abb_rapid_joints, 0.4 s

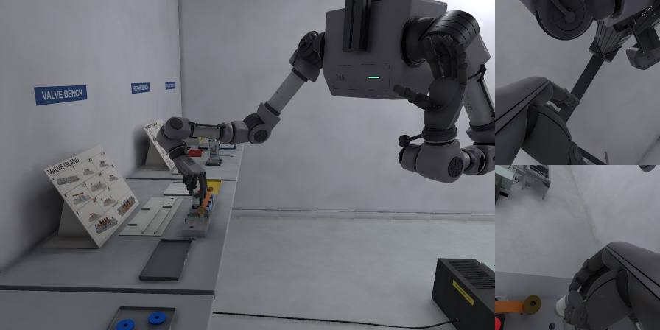R joints 20 27 77 60 -115 -109, 425 -384 150, 0 0 -100, -41 91 0, 17, tips 15 30 124, 22 63 125, 5 62 125, -12 43 55, -28 40 51. L joints -40 11 137 7 69 5, 244 277 573, 76 -17 62, 61 -13 -78, 96, tips 15 12 123, 26 -105 124, 5 -106 125, -16 -106 122, -40 -102 103. Torso joints 668. Base. Camera 916 700 545, -53 -81 -24, -84 55 1
T_ROB_R: MoveAbsJ [20.1,26.6,77.2,60.0,-114.5,-109.3], vmax, fine, tool0;
T_ROB_R: g_MoveTo 17.1;
T_ROB_R: Set_thumb [14.9,30.5,124.3];
T_ROB_R: Set_index [21.9,63.5,124.9];
T_ROB_R: Set_middle [5.0,61.8,125.0];
T_ROB_R: Set_ring [-11.8,42.5,55.3];
T_ROB_R: Set_little [-27.7,40.1,50.6];
T_ROB_L: MoveAbsJ [-40.1,11.2,137.4,7.3,68.8,4.6], vmax, fine, tool0;
T_ROB_L: g_MoveTo 96.0;
T_ROB_L: Set_thumb [15.0,12.0,123.1];
T_ROB_L: Set_index [25.9,-105.5,124.4];
T_ROB_L: Set_middle [5.0,-106.2,125.3];
T_ROB_L: Set_ring [-16.1,-106.3,121.7];
T_ROB_L: Set_little [-39.7,-102.1,103.2];
Set_torso [668.2];
Set_base [0.0,0.0,0.0];

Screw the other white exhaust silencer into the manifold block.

T_ROB_R: MoveAbsJ [27.3,20.9,58.5,50.1,-108.3,-120.1], vmax, fine, tool0;
T_ROB_R: g_MoveTo 2.1;
T_ROB_R: Set_thumb [16.9,49.5,118.3];
T_ROB_R: Set_index [20.9,54.5,122.0];
T_ROB_R: Set_middle [5.0,51.8,120.5];
T_ROB_R: Set_ring [-11.6,42.2,55.5];
T_ROB_R: Set_little [-27.4,39.8,50.8];
T_ROB_L: MoveAbsJ [-40.1,11.3,137.4,7.3,68.8,4.6], vmax, fine, tool0;
T_ROB_L: Set_thumb [15.0,11.9,123.1];
T_ROB_L: Set_index [25.9,-105.4,124.4];
Set_base [-0.1,-0.2,0.0];
